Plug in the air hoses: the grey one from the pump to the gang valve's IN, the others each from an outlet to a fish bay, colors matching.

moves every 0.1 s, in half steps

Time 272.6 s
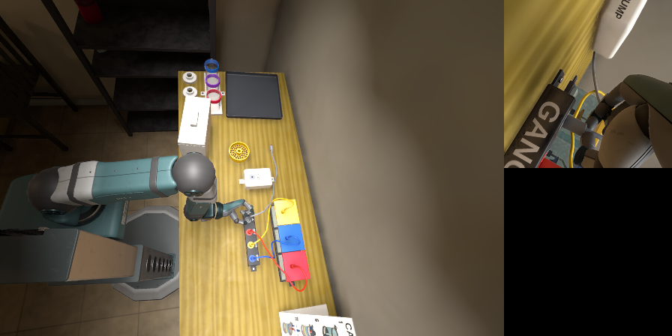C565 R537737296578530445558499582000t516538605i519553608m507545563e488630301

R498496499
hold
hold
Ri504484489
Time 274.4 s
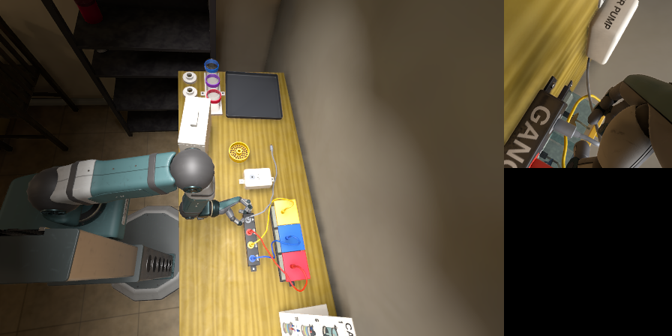C565 R532735298579531447556500583015t517526607i517568608m506543574e487627302

R470462522498494512500
R473454519499494518500
R481462514498496515500
R488476509499498511500
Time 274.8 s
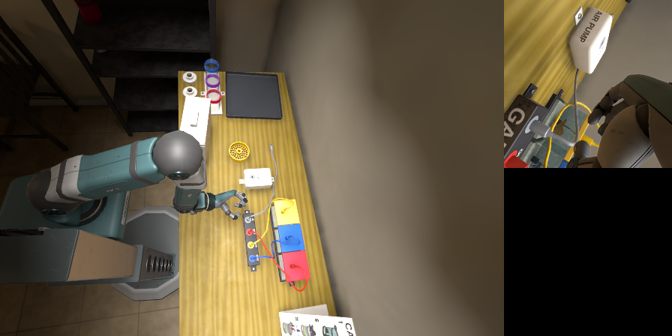C565 R527727302577539449552507585015t517526607i517568608m506543574e481613305

R495488504
hold
R500500500500500500500
R500500500
hold
R503500504503500502500
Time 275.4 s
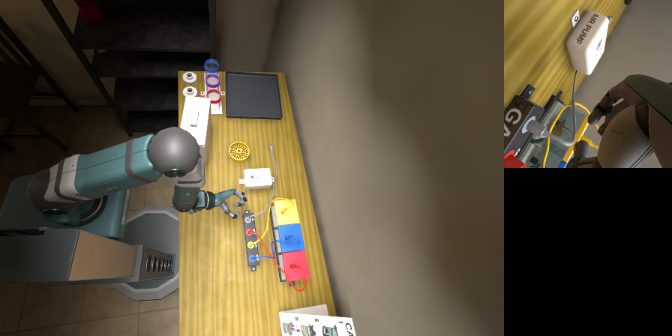C565 R527726303576540449552508585015t517526607i517568608m506543574e480611305

R506502510507502504500
R512504520515502506500
R518504530523504508500
R522506539528506511500
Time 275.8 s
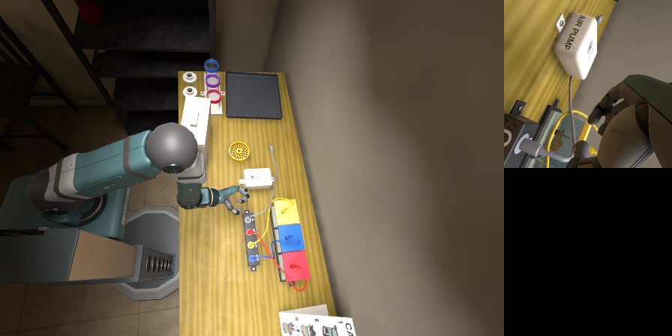C565 R530727308573550453554500584015t517526607i517568608m506543574e479609306

R523506545532508513500
R525506546533508514500
R527506547532510516500
R527506547532510516500
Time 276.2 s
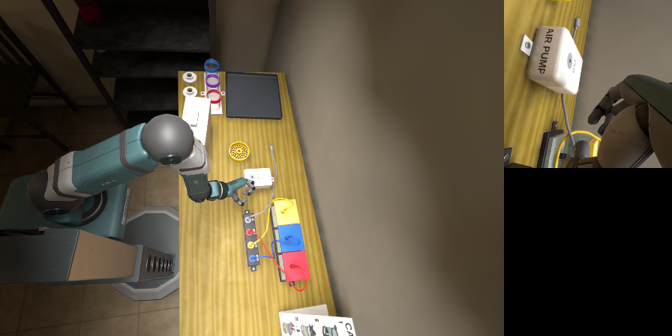C565 R535729317563568463561486578015t517526607i517568608m506543574e477607310

R526506549532510516500
R526506549531512515500
R526504549530512516500
R526502549530514516500
